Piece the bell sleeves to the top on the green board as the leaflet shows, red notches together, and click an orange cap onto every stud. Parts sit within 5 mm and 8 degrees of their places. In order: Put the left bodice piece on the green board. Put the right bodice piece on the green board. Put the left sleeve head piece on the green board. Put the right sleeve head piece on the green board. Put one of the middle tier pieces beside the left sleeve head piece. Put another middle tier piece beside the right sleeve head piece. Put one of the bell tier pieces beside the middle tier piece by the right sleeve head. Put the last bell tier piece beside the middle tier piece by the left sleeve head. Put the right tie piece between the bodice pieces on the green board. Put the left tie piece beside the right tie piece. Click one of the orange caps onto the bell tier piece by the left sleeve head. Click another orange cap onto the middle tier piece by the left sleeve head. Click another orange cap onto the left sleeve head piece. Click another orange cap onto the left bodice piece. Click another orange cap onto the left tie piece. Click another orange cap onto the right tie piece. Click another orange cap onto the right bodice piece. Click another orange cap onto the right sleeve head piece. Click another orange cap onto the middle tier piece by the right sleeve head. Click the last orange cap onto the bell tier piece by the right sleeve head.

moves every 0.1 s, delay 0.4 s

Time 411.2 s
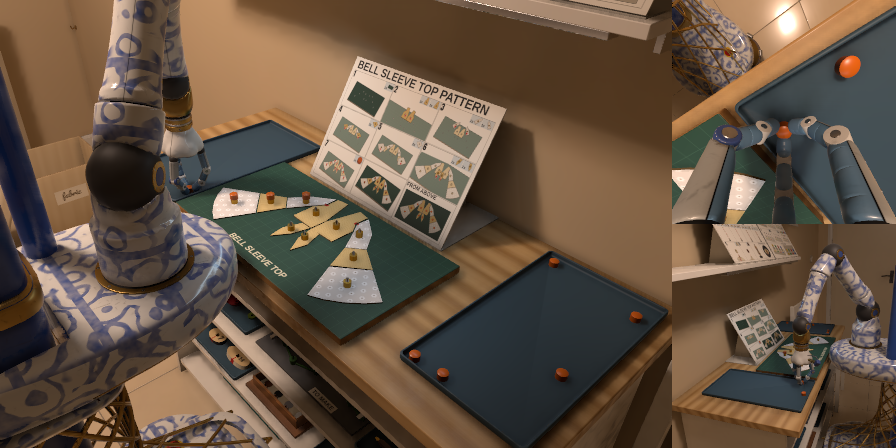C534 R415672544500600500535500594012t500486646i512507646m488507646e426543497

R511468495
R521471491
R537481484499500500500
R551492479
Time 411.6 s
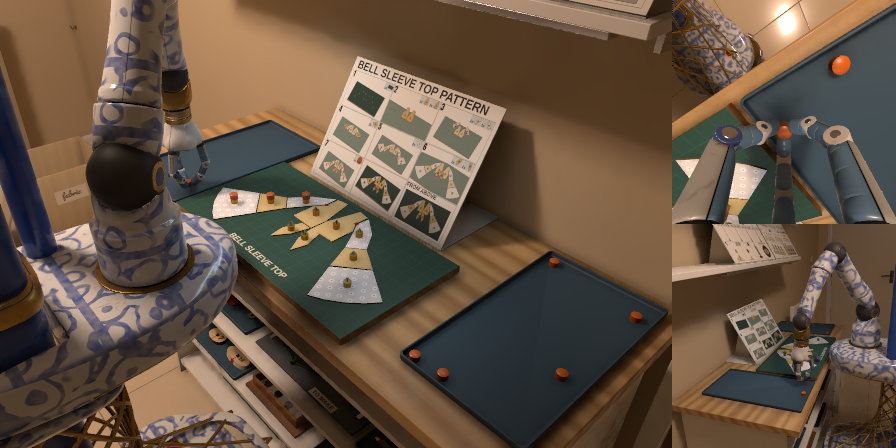C534 R415666544500600500535500594012t500486645i512507646m488507645e426541494

R560497476
R563499474
R563500473
R563500473
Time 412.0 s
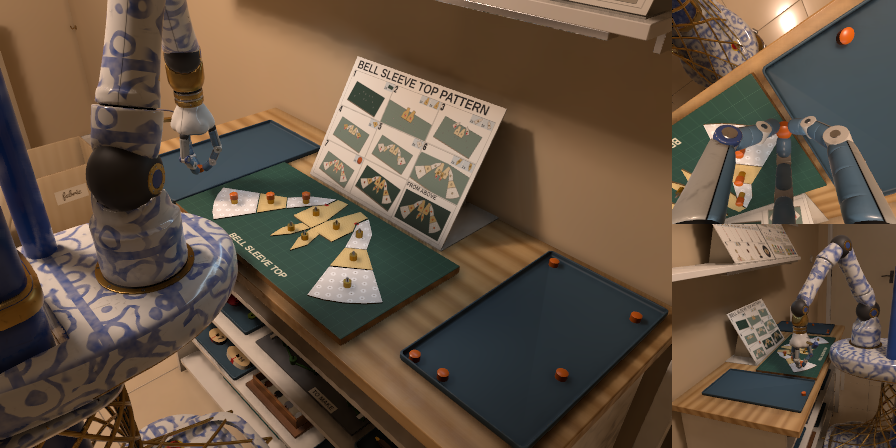C534 R429656538500600500534500594012t500486646i512507646m488506645e431534481

R563500474
R564500473
R561501474
R556503476
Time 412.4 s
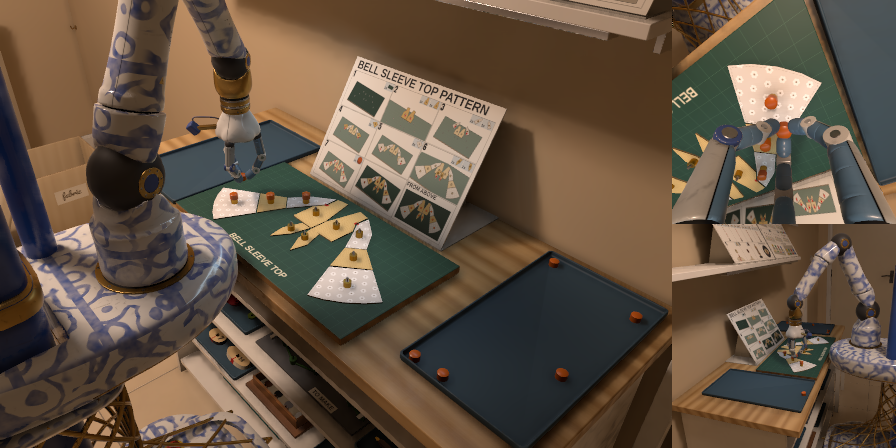C534 R455656527499600500534500594012t500486646i512507646m488506645e440533474

R545508481
R532512487
R517510494
R506507498m518490489
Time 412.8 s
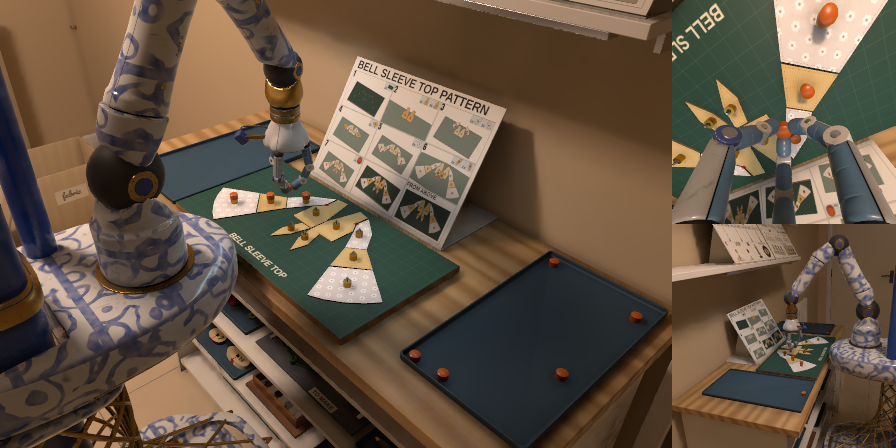C534 R480657516499600500534500594012t500486646i512507646m488506645e449534470

hold
hold
hold
R500501499
